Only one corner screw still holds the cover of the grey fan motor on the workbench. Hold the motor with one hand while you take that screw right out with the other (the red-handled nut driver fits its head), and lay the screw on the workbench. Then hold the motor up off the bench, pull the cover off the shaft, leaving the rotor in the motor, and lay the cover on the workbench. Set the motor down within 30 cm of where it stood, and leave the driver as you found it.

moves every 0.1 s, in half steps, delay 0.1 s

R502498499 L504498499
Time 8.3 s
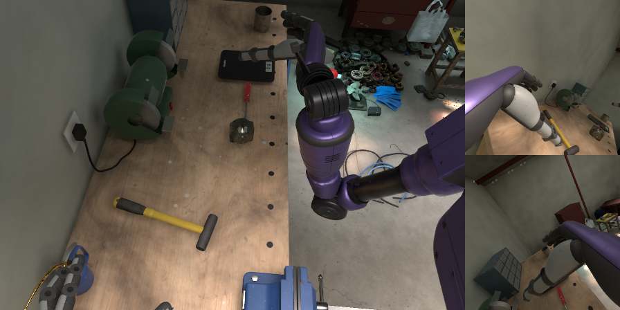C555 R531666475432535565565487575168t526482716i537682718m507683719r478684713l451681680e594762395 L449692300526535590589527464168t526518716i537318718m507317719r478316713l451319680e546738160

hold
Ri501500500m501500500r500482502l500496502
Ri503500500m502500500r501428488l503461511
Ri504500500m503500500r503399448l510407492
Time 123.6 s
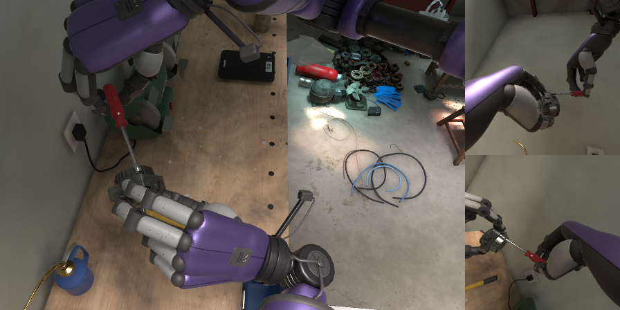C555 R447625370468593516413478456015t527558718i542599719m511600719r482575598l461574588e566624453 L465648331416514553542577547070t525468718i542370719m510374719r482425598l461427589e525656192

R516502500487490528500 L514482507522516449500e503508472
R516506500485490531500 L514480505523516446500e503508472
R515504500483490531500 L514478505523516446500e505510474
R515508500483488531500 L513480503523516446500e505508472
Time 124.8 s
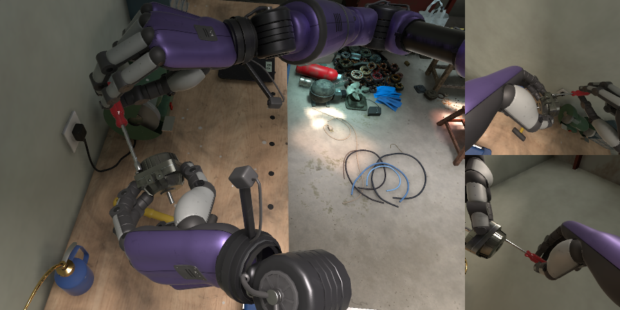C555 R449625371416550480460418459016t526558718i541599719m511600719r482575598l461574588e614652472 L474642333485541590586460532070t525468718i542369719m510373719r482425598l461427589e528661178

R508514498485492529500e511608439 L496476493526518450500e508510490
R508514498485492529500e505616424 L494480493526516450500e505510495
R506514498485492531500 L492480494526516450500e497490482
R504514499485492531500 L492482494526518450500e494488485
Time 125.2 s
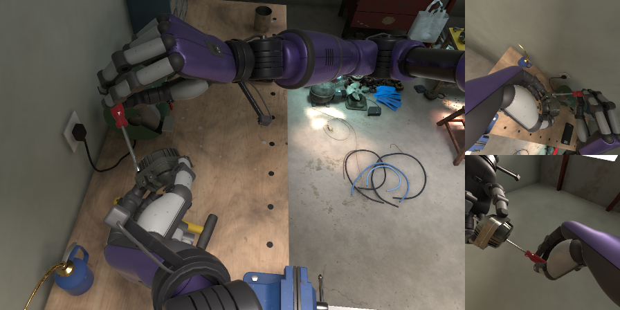C555 R450625371409527470483407466016t526558718i541599719m511600719r482575598l461574588e622672463 L474638332510525596565425513070t526468718i541369719m510374719r482425598l461427589e529663176

R504514499485492531500 L490480492528518449500e499500502
R503514497485492529500e473576414 L490484492527518447500e497496503
R501512498485492529500e465562416 L488484495528516449500e497496511
R501512498485492529500e456550419 L486486493528514449500
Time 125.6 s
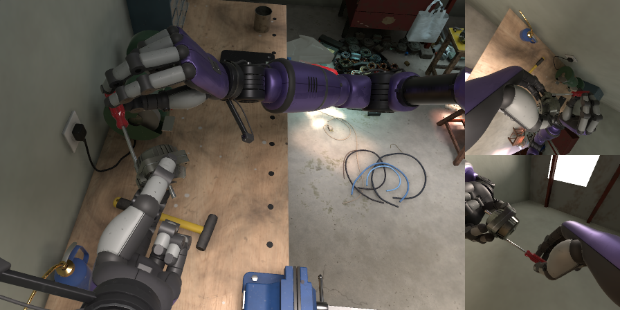C555 R450626371408502462508403475016t527558718i541599719m511600719r482575598l461574588e624692446 L473634330527500596529405492070t527467718i541369719m510373719r482425598l461427589e529662173

R501512496485492529500e446542421 L486490495528516449500
R499512496485492529500e438534423 L487492497528516449500
R497510497485490529500e429524428 L487494499528516449500
R498510494485490531500e421514430 L489496499527514447500t504450487
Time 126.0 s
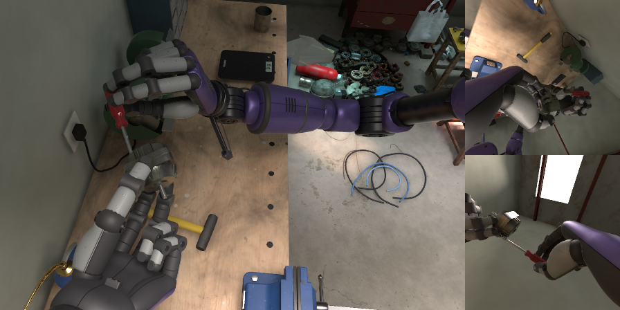C555 R450627372414474457534407489016t527558718i541599719m511600719r482575598l461574588e615703428 L469632328532467589482406472070t527468718i541369719m510374719r482425598l461427589e531667183

R500508494487492528500e421504436 L491498498527514452500
R498506492491492521500e428498447 L494496500523510461500
R500502492493494512500e442494461 L497496503518506473500
R502498493497498505500e462492481
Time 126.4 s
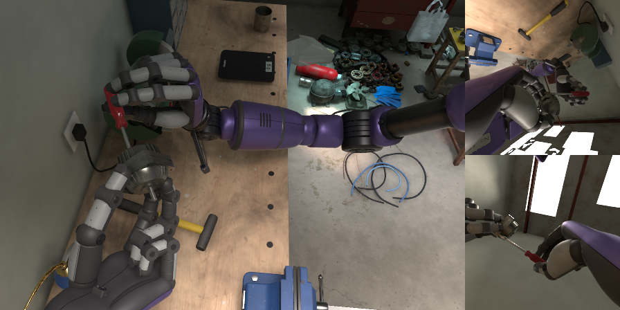C555 R450628372423455456551414498016t526558718i541599719m511600719r482575598l461574588e604705417 L466632327526447581452421463070t527468718i542369719m510374719r482425598l461427589e533671192

Re477492492 L505490503506500498500
hold
hold
R502498501501500498500
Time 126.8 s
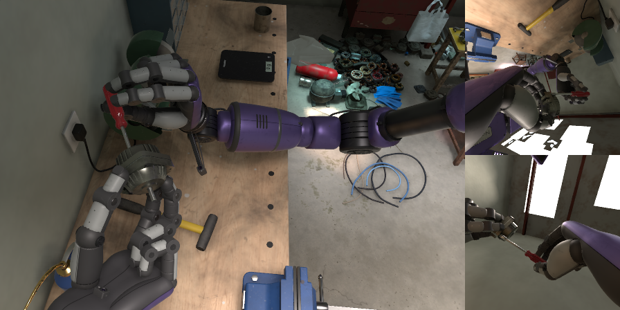C555 R450628371423455456551414498016t526558718i541599719m511600719r482575598l461574588e604705417 L466631326525445580451422462070t527468718i542369719m510374719r482425598l461427589e534671192

R502494506503500495500
R500492508502502493500
R501492510504502491500 L504490501501498504500
R500494508508504483500 L508490500493494520500
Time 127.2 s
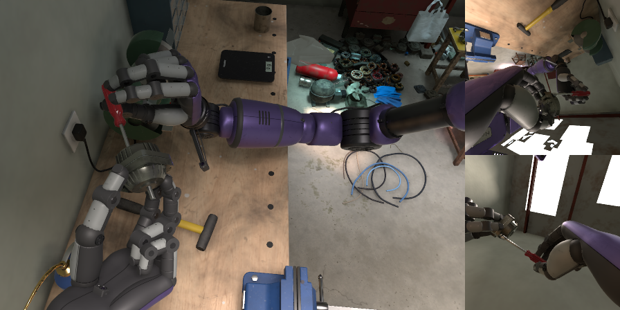C555 R449627373420460455547412496016t527558718i541599719m511600719r482575598l461574588e606704421 L466631327525445580452421461070t527467718i542369720m511373719r482425598l461427589e534671192

R503490505510508477500 L513490501483488538500
R508486500513510472500 L519486503478484549500
R512484499515512469500 L522486505476484556500t503450487
R510484499516512467500 L519490503474482557500
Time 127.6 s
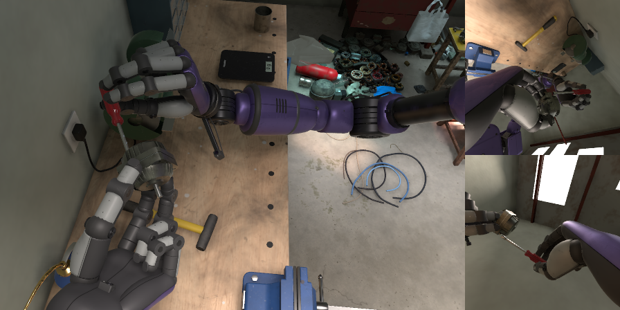C555 R448627373412478457530405487016t527558718i541599719m511600719r482575598l461574588e613701429 L469631328531463587480407468070t526467718i542369720m511373719r482425598l461427589e532669185

R508486498516510467500 L518494504472482557500
R508482498516510467500 L520496505474484557500
R508482498516510467500 L520496507474484557500
R505482497517510469500 L519500508473484555500
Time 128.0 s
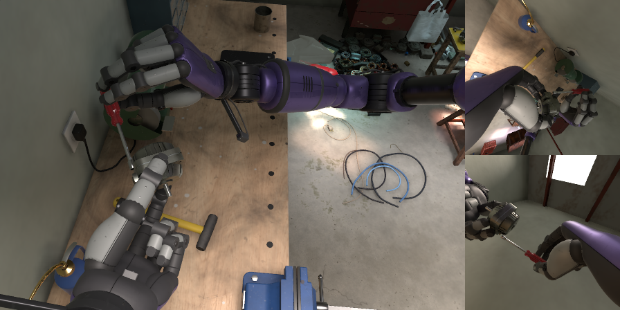C555 R447626373407508463502403474016t527558718i541599719m511600719r482575598l461574588e622692446 L472633330528494596525404487070t525467718i542369720m511373719r482425598l461427589e529663174

R503484497517510469500 L519502508475484554500
R503484497515510469500 L517504508475484554500
R503482497515508469500 L515508509476484552500
R503482497515508471500e449378557 L515506509478486549500
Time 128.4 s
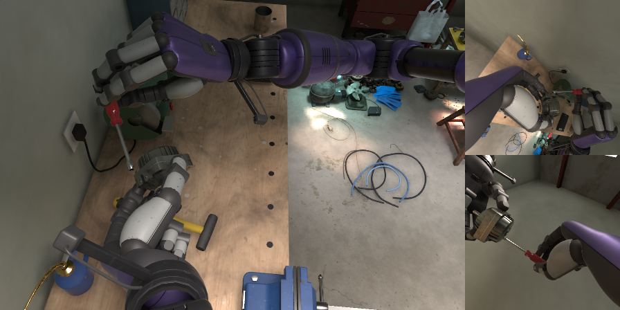C555 R447625372411538475473411464016t527558718i541599719m511600719r482575598l461574588e619666466 L473637332509524597566426512070t524467718i542369720m510373719r482425598l461427589e526654167

R502482499515508471500e446396539 L513508509477486547500t507451487m499522493
R501486498515504471500e442414522 L510508508479486547500
R499484496516502473500e434428507 L510510508478488543500
R498482492514500474500e428446494 L508510508480488542500
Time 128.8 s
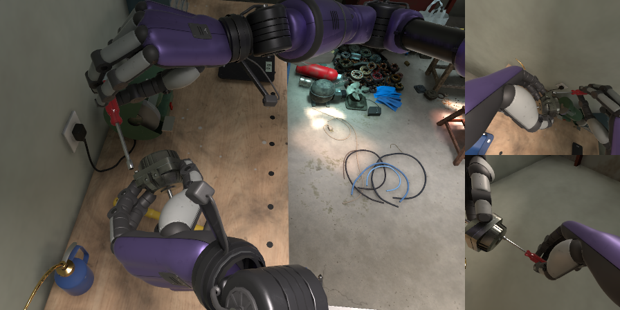C555 R446625372420559485452424456016t527558718i541599719m511600719r482575598l461574588e610647473 L473640333487539591586458530070t525467718i542369720m510373719r482425598l461427589e524651170

R497482490514502476500 L506510507482488542500
R497480488516502475500 L505514505482488540500e496496524
R497478488519504476500 L503512505480486542500e495494526
R499476488520506474500 L502512506477484547500e494494533
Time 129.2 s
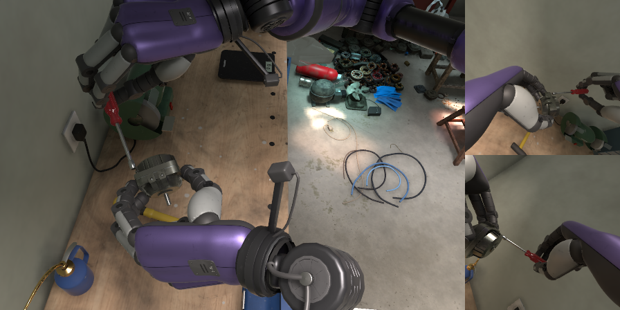C555 R445624371432573494439438451016t527558718i541599719m511600719r482575598l461574588e600639472 L473643333468543584590488541070t525468718i542369720m510373719r482425598l461427589e523650174

R501478487522510474500 L500516506476484552500e495496535
R498476486524512473500 L497516505477484554500e497496536
R500478484524514473500 L494516502475482554500e497496536
R502478485524518473500 L494514502475484554500e497494536
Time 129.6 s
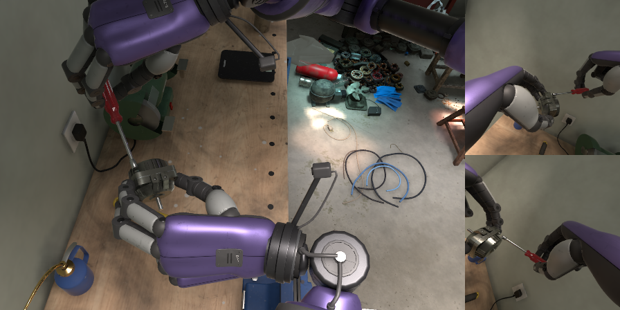C555 R445621370449585512424461448016t527558718i541599719m511600719r482575598l461574588e582628465 L470646333441538571581532550070t525468718i542369720m510373719r482425598l461427589e521648183

R507482488523520471500 L494514502475484554500e502510532
R508482490522522474500 L490512501477484556500e513534527
R506484490521522476500 L489510499478484551500e524554519
R507488494517520479500 L493508496482488542500e521546509
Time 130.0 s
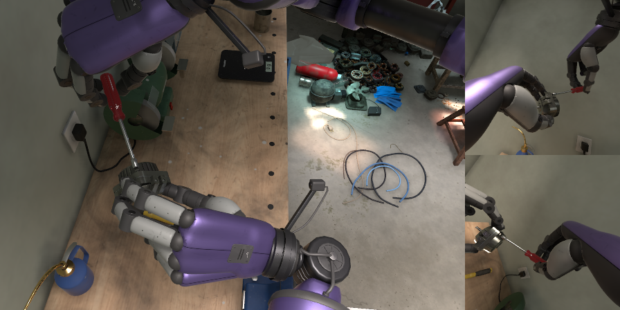C555 R448619370473590534410489458016t527558718i541599719m511600719r482575598l461574588e559612448 L465648332418518554548574548070t525468718i541369720m510374719r482425598l461427589e523652192

R507490496510516485500 L497504497487492530500
R508492498507508494500 L502498499496498516500
hold
hold
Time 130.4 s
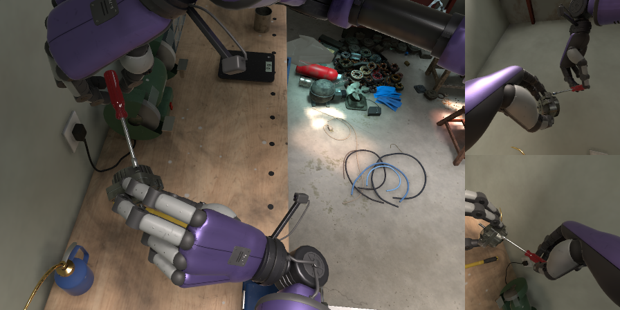C555 R449618370483590541407498464016t527558718i541599719m511600719r482575598l461574588e554607442 L464648331414508550534583545070t525468718i541369720m510374719r482425598l461427589e524655193

L504496499501500496500
R501498498
L502496499500500500500
hold
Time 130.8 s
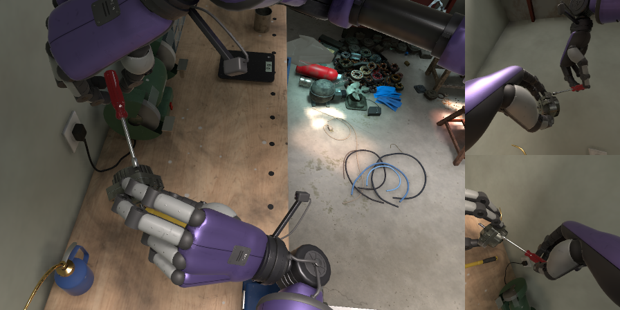C555 R449618370482590541407498464016t527558718i541599719m511600719r482575598l461574588e554607442 L464648331414510550536582545070t525468718i541369720m510374719r482425598l461427589e524655193

hold
L506494500501500502500
L504494501
hold
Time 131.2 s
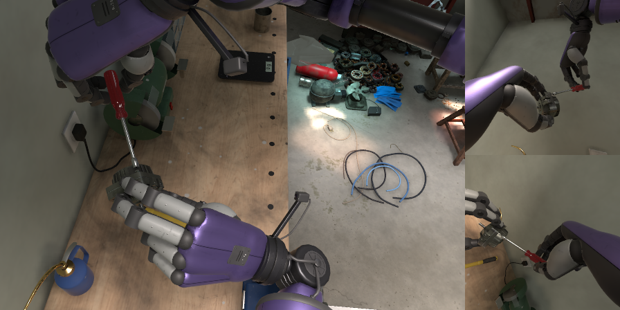C555 R449618370482590540407498464016t527558718i541599719m511600719r482575598l461574588e554607442 L464648331414509550535582545070t525468718i541369720m510374719r482425598l461427589e524655193

hold
hold
R507496494498500501500 L506496500500498500500e504510501
R510494489 Le509520502
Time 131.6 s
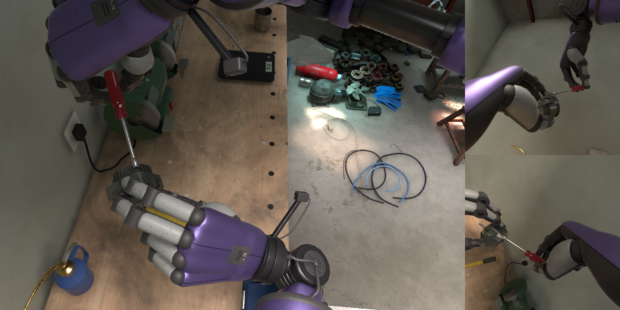C555 R449618370482590540407498464016t527558718i541599719m511600719r482575598l461574588e554607442 L464648331414510550535582545070t525468718i541369720m510374719r482425598l461427589e525655193

R510496489 L506494500500498500500
R510498489499498502500t507546482m498482492 L504494499
R507504494
R504508499499498504500
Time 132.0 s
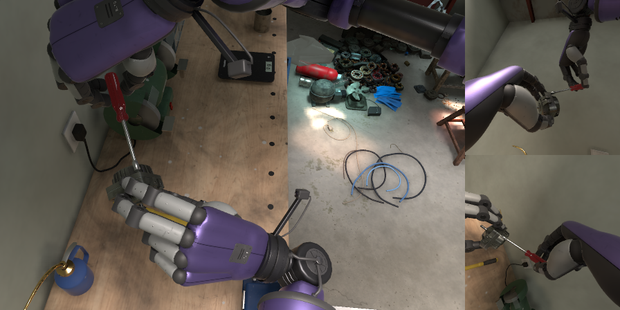C555 R450618368481590539407496463016t527558718i541599719m511600719r482575598l461574588e554608442 L464648331413510549535582545070t525468718i541369719m510374719r482425598l461427589e525657194

R502510499497496505500
R502510499497496503500
R501510504492496502500
R498510507484494500500
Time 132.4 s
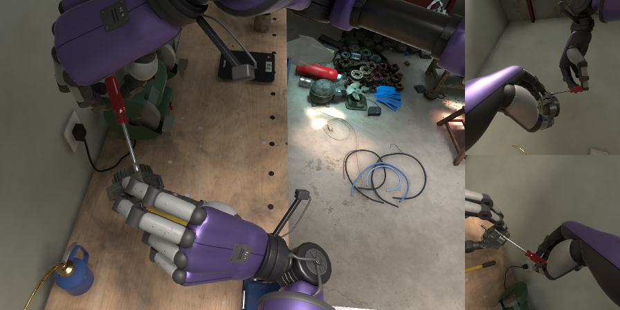C555 R449620368477591536408492461016t526558718i541599719m510600719r482575598l461574588e556611445 L464648331413510549535582545070t525468718i541370720m510374719r482425598l461427589e525657194

R497514511479492499500
R497516511477492500500
R500514508480492503500
R505506503487494507500 L506496498502500499500
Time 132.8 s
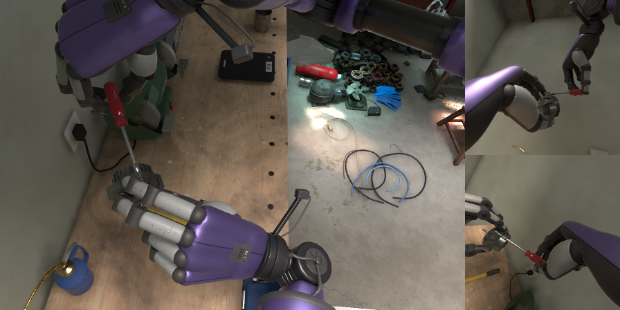C555 R448624369476595522410488458016t527558718i541599719m510600719r482575598l461574588e561616449 L464648331414510549535582545070t525468718i541369719m510374719r482425598l461427589e525657194

R509500502491496513500 L508494500506504490500e512524491
R511496501492496519500 L511492501510508477500
R511498503490494523500 L515486500517512462500
R512500505487492528500 L517482502523514453500e509516479
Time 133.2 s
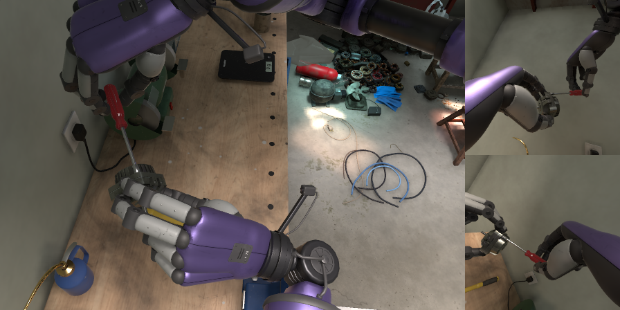C555 R448624369463592514415473455016t527558718i541599719m510600719r482575598l461574588e571624457 L466648332419521555551571548070t525468718i541369720m510374719r482425598l461427589e528661191

R512502507485490531500 L517482502524514448500e507512480
R514504507483490531500 L515482500524516448500e503504479
R514504505483490529500 L512480499524516450500e495492474
R512504505485490529500 L512480497524514450500e495492474
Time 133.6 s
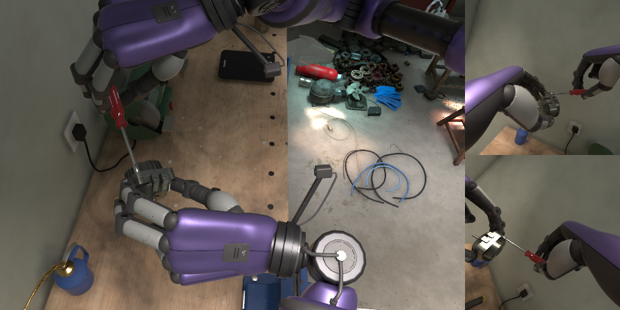C555 R448624369444583503426452453016t527558718i541599719m510600719r482575598l461574588e584632465 L469647333437538567577539550070t525468718i541369719m510374719r482425598l461427589e528663188

R510506506485490531500 L509478496524514450500e500498475
R510508506483490531500 L507478496522516451500e504504476
R510506506483492529500 L505478495522516451500e504506476
R508508506485492529500e546548502 L505478495524516450500e505506480
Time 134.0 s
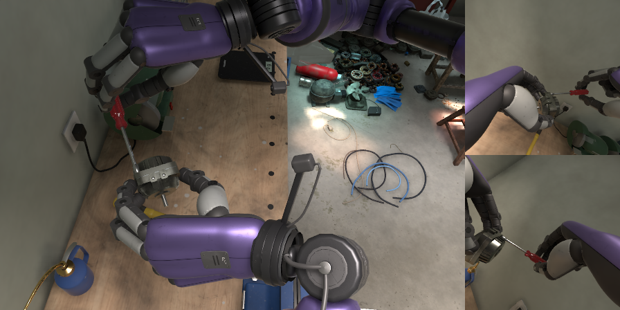C555 R449624370425565489445429455016t526558718i541599719m510600719r482575598l461574588e606644472 L472643334467546582590491542070t525468718i542369720m510374719r482425598l461427589e528663183

R507510504485492531500e538548496 L500482492524516450500e508508481
R508508506485492531500e531562484 L498480492524516450500e506508484
R507510504485492529500e520582468 L497482490522514451500
R505512503484492527500e510598452 L496486491522514451500e499494482
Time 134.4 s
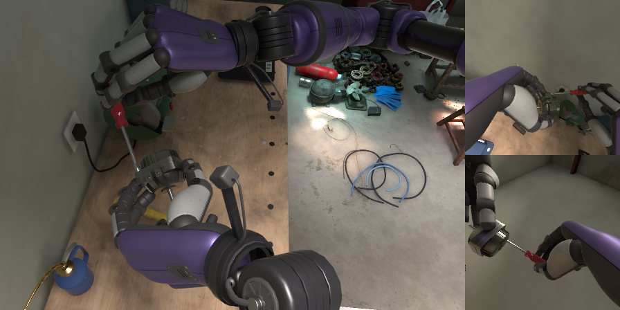C555 R450624370413544477467415460016t526558718i541599719m510600719r482575598l461574588e618656472 L474639333494538592582449526070t525468718i542369720m510373719r482425598l461427589e529664180

R503514503487492528500 L494488491522516451500e487470460
R501514504485492529500 L489486490524516450500e489474466
R501512502483492529500 L486486487524516450500e499498490
R501512502483494529500 L489488489524516450500e500502500
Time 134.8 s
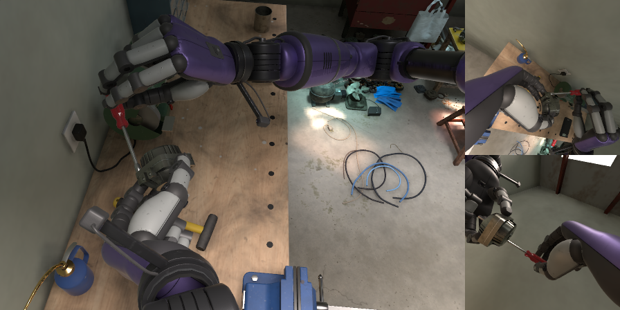C555 R450625370408521466490406467016t526558718i541599719m510600719r482575598l461574588e624680458 L474635332517519597557418506070t525468718i541369720m510373719r482425598l461427589e528661175

R501512504485494529500 L488492493524516450500e498494499
R499512502485494529500 L485494491524514448500e499500513
R498512501483492529500 L485494490525514448500
R496512501483492529500 L486500493524516448500
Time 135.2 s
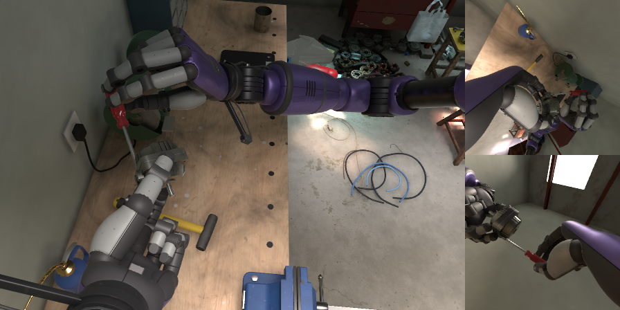C555 R451626371409496460514404478016t527558718i541599719m510600719r482575598l461574588e622698439 L472632330531492595519403485070t525467718i542369720m510373719r482425598l461427589e529662176

R496512501485492529500 L486504495524514448500
R494510502485492529500 L487502497526514450500
R496508499485492529500 L489504497526514450500
R495508497487492528500 L489506497524514450500
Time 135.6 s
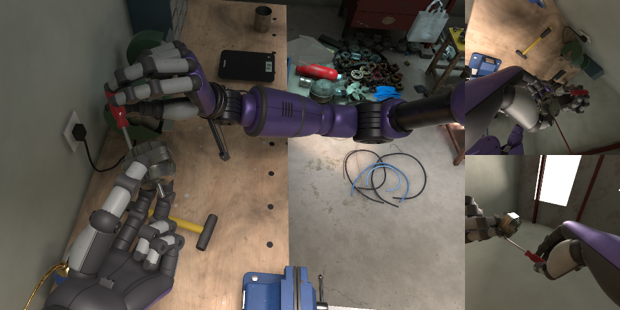C555 R451627371415470456538408490016t527558718i541599719m510600719r482575598l461574588e613706423 L468630328533462586477408469070t526467718i542369720m510373719r482425598l461427589e531668187

R493506498488492524500 L491506498521512455500
R493504498490494517500 L496504501517508464500
R497500497496496507500 L502502501509504481500
hold
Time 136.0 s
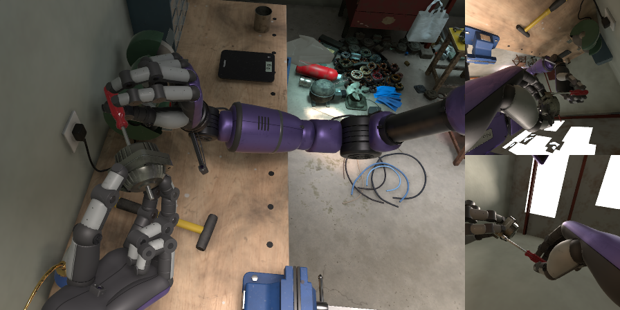C555 R450628371423454455552415498016t527558718i541599719m510600719r482575598l461574588e604706414 L465631327526444579450422461070t526467718i542369720m510374719r482425598l461427589e534671195

R503494497501500498500
hold
R502498499
hold
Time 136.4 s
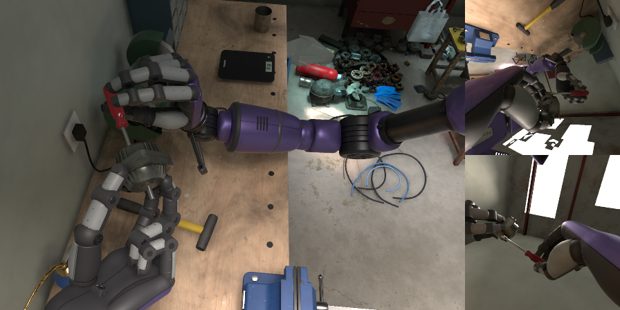C555 R450627371423455455551414498016t527558718i541599719m510600719r482575598l461574588e604706414 L466631327526444579451422461070t526468718i542369720m510374719r482425598l461427589e534671195

L504496501
R502496501
L504498501502500499500
hold
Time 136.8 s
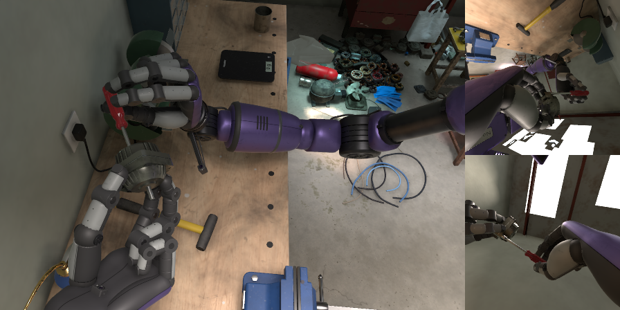C555 R450627371423455455551414498016t527558718i541599719m510600719r482575598l461574588e604706415 L466631327526444579451422461070t526468718i542369720m510374719r482425598l461427589e534671195

R502498499
hold
R502496501
R500494506499502498500
